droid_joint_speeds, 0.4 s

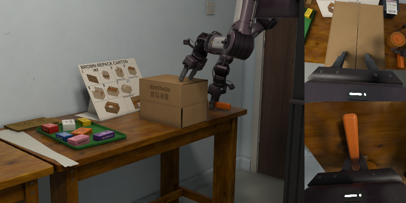R joints 36 41 -86 73 -30 -32 -67, 433 -251 21, 23 -4 -97, 19 98 0, 22. L joints -5 28 -43 115 10 -65 30, 425 77 219, 53 -10 -84, -19 -98 0, 60. Torso joints 925. Base. Camera -505 1778 520, 54 -82 -21, -84 -55 0

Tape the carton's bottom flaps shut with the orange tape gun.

[0.05, 0.21, 0.14, 0.33, -0.13, 0.12, 0.26, 1.00, 0.00, 0.00, 0.00, 0.00, 0.00, 0.00, 0.00, 0.46, 0.002, 0.000, 0.000, 0.000]
